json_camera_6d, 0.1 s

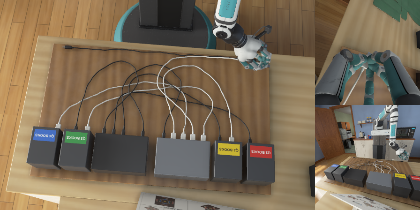R 399 -160 1439, 69 44 58, -50 86 -5, 11, tips 0 -13 143, 11 -4 142, 6 8 141, -5 17 145, -14 -11 144. Base. Camera 1412, 0 -31 -95
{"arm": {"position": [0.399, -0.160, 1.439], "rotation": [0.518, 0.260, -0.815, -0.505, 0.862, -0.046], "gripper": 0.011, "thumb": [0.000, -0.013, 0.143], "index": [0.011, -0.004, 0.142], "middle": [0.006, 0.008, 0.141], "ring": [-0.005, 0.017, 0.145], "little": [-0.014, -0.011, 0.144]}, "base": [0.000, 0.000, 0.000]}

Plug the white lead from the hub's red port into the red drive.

{"arm": {"position": [0.399, -0.166, 1.411], "rotation": [0.419, 0.322, -0.849, -0.633, 0.774, -0.019], "gripper": 0.018, "thumb": [0.000, -0.018, 0.145], "index": [0.016, -0.005, 0.145], "middle": [0.009, 0.013, 0.144], "ring": [-0.010, 0.014, 0.145], "little": [-0.017, -0.006, 0.144]}, "base": [0.000, 0.000, 0.000]}
